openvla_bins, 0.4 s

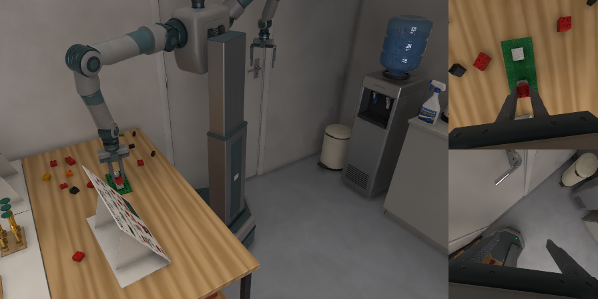R 247 -550 2205, 0 85 53, 96 14 -22, 128. L -500 137 1602, 0 85 53, 89 -24 38, 30. Base. Camera 1030, 0 -85 -53

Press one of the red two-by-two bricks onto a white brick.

128 128 128 128 128 128 255 128 129 131 128 127 129 0 128 128 128
